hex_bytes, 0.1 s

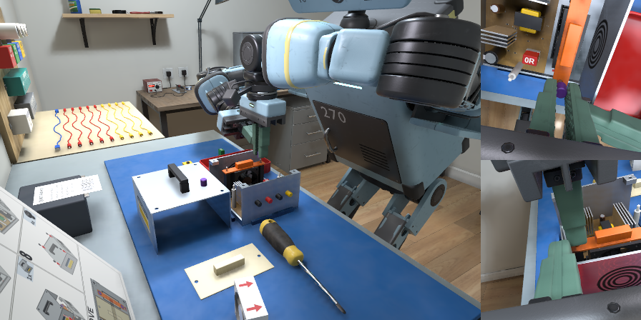R 42 258 678, 45 35 -82, -88 -1 -48, 0. L 42 259 639, -1 100 0, -49 -1 87, 11. Base. Camera 365, 0 40 92, 100 1 0

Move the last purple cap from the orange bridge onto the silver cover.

800800800800800800FFF800800800800800800FED800800800
